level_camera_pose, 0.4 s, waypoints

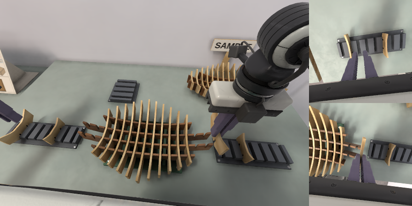R 177 333 164, 1 100 -1, 100 -1 -9, 5. L -460 353 223, 1 100 0, 100 -1 -9, 17. Base. Camera 470, 0 78 63, 100 0 0
R544583291501600499600499491005 L385588306501600500600499491017 B500500500

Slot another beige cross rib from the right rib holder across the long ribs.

R534589292500600500600500491000 L375594307500600500600500491017
